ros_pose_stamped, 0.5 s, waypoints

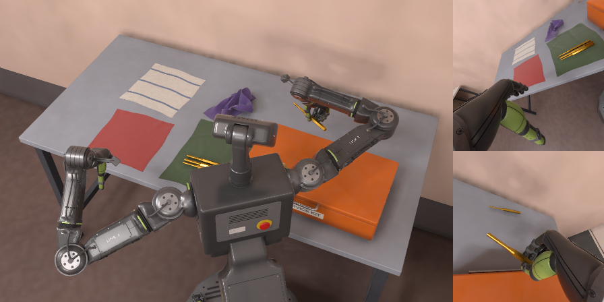R 396 -383 179, -2 5 -100, 40 -91 -6, 11, tips 15 33 124, 21 58 126, 4 58 126, -12 58 121, -28 53 109. L 270 401 232, 0 0 -100, -94 35 0, 96, tips 15 12 123, 21 -106 124, 4 -106 125, -13 -107 122, -28 -104 102. Base. Camera -917 248 1562, 66 -15 -74, -24 -97 -2
right_pose: {position: {x: 0.3963, y: -0.3828, z: 0.1791}, orientation: {x: -0.978, y: -0.205, z: 0.006, w: 0.027}}
right_gripper: {position: 0.0106}
right_thumb: {thumb_x: 0.0148, thumb_y: 0.0329, thumb_z: 0.1242}
right_index: {index_x: 0.0206, index_y: 0.0584, index_z: 0.1259}
right_middle: {middle_x: 0.0041, middle_y: 0.0585, middle_z: 0.1258}
right_ring: {ring_x: -0.0119, ring_y: 0.0577, ring_z: 0.1210}
right_little: {little_x: -0.0278, little_y: 0.0535, little_z: 0.1090}
left_pose: {position: {x: 0.2699, y: 0.4006, z: 0.2321}, orientation: {x: -0.570, y: 0.822, z: 0.002, w: 0.000}}
left_gripper: {position: 0.0960}
left_thumb: {thumb_x: 0.0151, thumb_y: 0.0120, thumb_z: 0.1231}
left_index: {index_x: 0.0211, index_y: -0.1057, index_z: 0.1242}
left_middle: {middle_x: 0.0039, middle_y: -0.1062, middle_z: 0.1253}
left_ring: {ring_x: -0.0126, ring_y: -0.1069, ring_z: 0.1215}
left_little: {little_x: -0.0281, little_y: -0.1044, little_z: 0.1022}
base: {forward: 0.0000, left: 0.0000, turn_left: 0.000}

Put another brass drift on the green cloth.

right_pose: {position: {x: 0.4067, y: -0.1945, z: 0.1775}, orientation: {x: -0.933, y: -0.357, z: 0.012, w: 0.033}}
right_gripper: {position: 0.0000}
right_thumb: {thumb_x: 0.0154, thumb_y: 0.0532, thumb_z: 0.1170}
right_index: {index_x: 0.0197, index_y: 0.0448, index_z: 0.1208}
right_middle: {middle_x: 0.0047, middle_y: 0.0511, middle_z: 0.1225}
right_ring: {ring_x: -0.0118, ring_y: 0.0570, ring_z: 0.1208}
right_little: {little_x: -0.0278, little_y: 0.0534, little_z: 0.1090}
left_pose: {position: {x: 0.2704, y: 0.4014, z: 0.2317}, orientation: {x: -0.570, y: 0.822, z: 0.002, w: 0.000}}
base: {forward: 0.0001, left: 0.0002, turn_left: 0.000}
